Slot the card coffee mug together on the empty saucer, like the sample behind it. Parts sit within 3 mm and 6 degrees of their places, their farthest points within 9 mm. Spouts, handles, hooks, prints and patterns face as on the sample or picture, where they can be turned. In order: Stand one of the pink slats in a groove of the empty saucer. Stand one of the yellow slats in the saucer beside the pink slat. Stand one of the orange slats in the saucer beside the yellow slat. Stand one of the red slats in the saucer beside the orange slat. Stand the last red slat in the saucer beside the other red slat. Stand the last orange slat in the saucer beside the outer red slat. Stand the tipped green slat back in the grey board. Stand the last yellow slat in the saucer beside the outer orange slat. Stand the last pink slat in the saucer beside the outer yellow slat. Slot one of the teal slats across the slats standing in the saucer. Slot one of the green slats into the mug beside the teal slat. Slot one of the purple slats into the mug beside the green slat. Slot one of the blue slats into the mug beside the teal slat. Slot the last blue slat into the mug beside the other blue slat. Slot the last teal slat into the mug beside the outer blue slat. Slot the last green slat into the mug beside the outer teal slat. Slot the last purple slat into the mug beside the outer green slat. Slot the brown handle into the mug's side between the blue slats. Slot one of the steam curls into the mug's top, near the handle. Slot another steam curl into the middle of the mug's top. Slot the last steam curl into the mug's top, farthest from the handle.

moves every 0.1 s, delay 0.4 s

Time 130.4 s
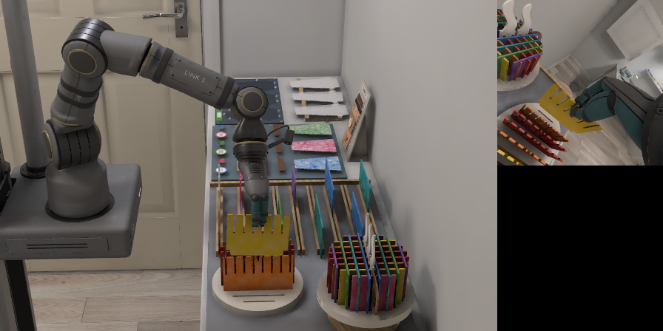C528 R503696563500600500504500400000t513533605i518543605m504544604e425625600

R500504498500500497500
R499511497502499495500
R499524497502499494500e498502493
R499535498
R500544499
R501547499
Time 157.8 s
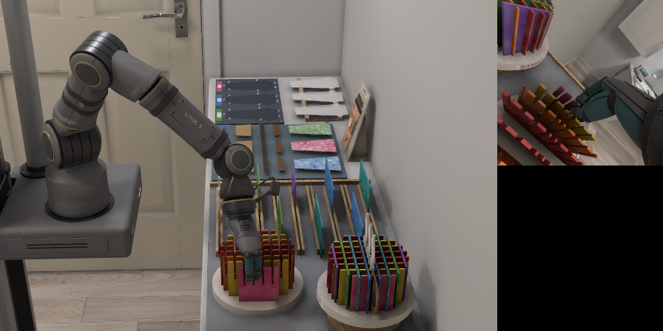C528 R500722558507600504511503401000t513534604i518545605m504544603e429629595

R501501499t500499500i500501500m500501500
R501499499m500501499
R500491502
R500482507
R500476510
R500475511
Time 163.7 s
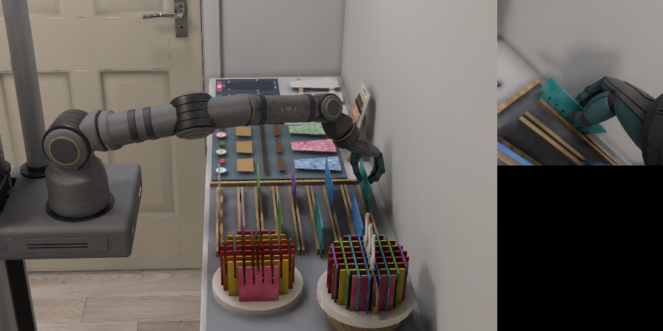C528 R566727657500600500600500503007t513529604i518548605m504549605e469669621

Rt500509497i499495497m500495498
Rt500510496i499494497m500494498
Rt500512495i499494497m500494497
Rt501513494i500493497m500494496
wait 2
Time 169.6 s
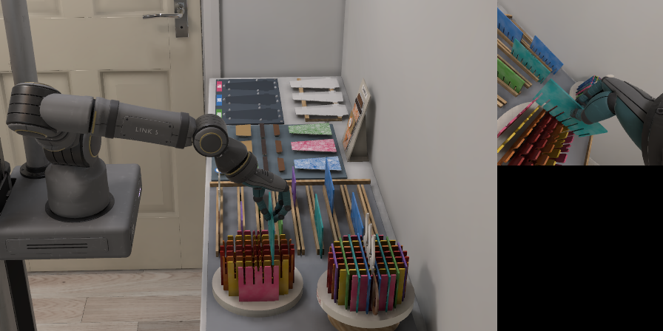C528 R509701576506600502600494502000t512532604i517543605m504544604e403642571

R501501500
R501502500
R501505500
R500509500
R500514500
R500519500
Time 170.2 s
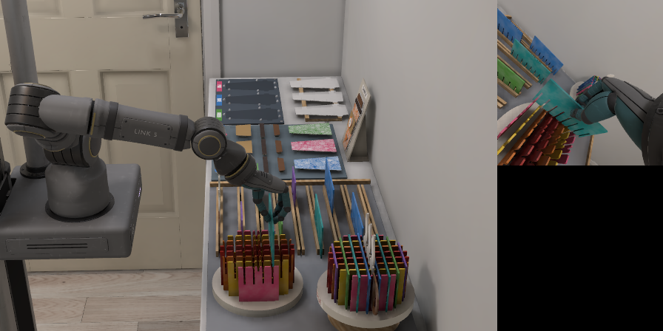C528 R509701576506600502600494502000t512532604i517543605m504544604e403642571

R501520500
R501519501
R500514501
R500508500
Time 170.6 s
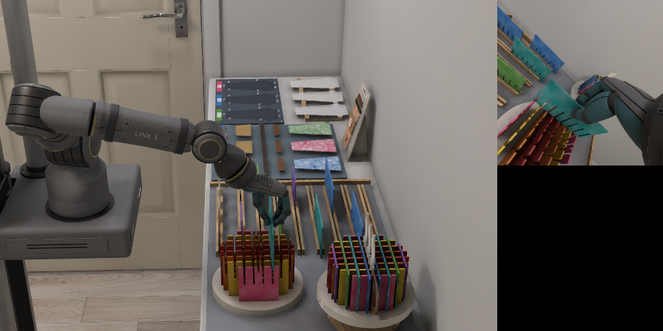C528 R509704576506600502600494502000t512532604i517543605m504544604e404643571

hold
hold
hold
R501501500
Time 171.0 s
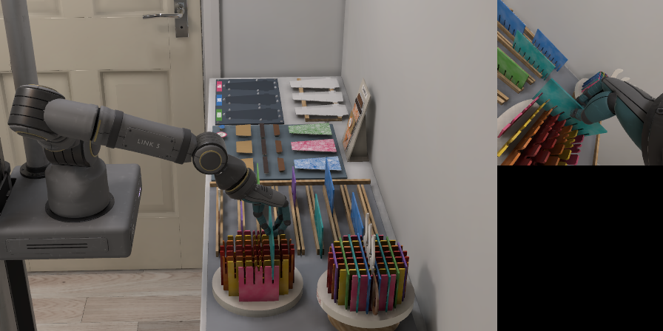C528 R509710576506600502600494502000t512532604i517543605m504544604e405643570

R501503500499500500500
R501505500498500500500
R501507500
R500509500
R500510500
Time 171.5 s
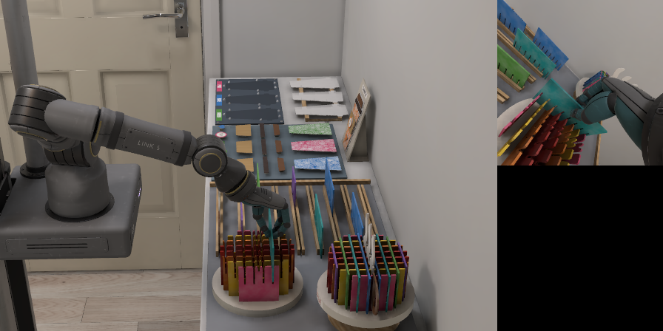C528 R509710576506600502600494502000t512532604i517543605m504544604e405643570

R500512499
R500513499500500499500
R500510499
hold
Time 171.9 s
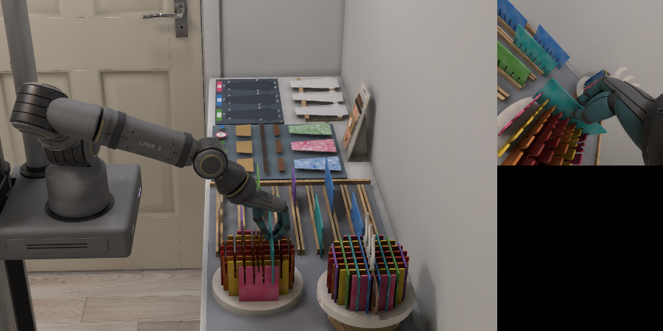C528 R509713576506600501600494502000t511532604i517543605m504544604e406642571

R500505501i501500499m499500499
Ri502502500
Ri503503500
Ri502500499m499498498
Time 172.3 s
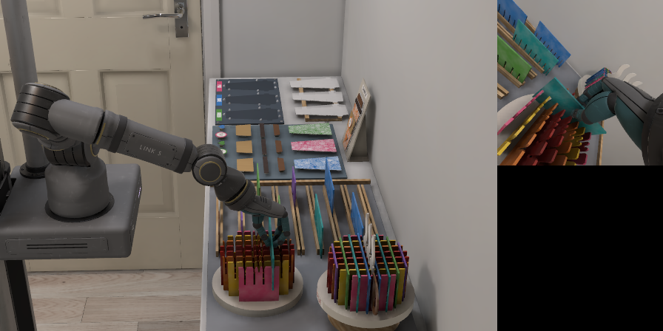C528 R509715575508600501600492502000t510532604i517543605m504544604e407643571

Ri500497498m500496498
R501504501i498494498m501494498
R501505501499501500500
R501505502497501500500
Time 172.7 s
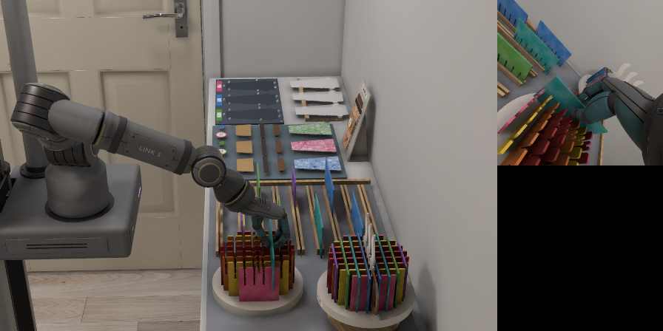C528 R509716575507600501600493502000t510534603i520546604m502546604e407643571

R501503503496501500500i498497500m501498500
R501499503495500500500i498496500m501497500
R501498503495500500500i498495499m501496499e504489511
R501498502496500500500i499494498m501495498e503492508
Ri500493497m500494496e501495505
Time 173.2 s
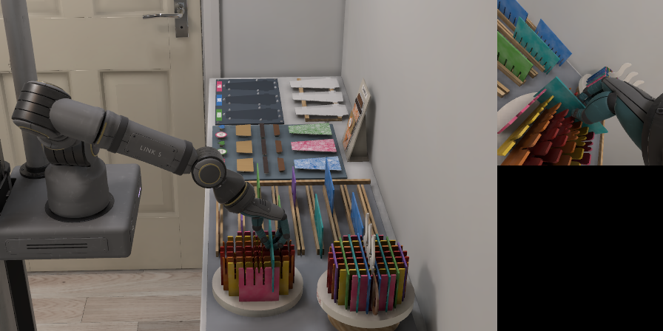C528 R509717575507600499600493502000t510533603i518545604m503545604e408640573

Ri501495498m499493495
hold
hold
Rt501504499i500500499m501500500
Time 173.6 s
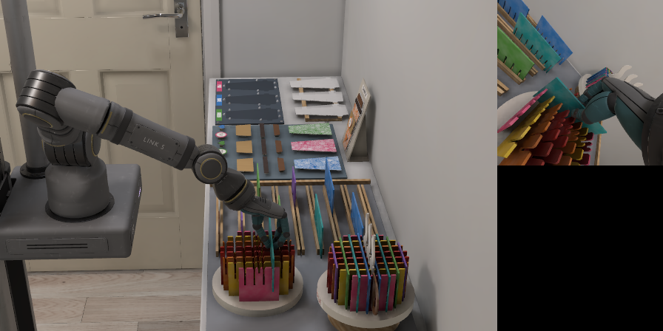C528 R509716576508600494600493502000t510533604i516544605m505544605e409638575

Rt500501500i499500500m501500500
Rt500499500i499501500m501501500
Rt500498500i499501500m500501500
hold
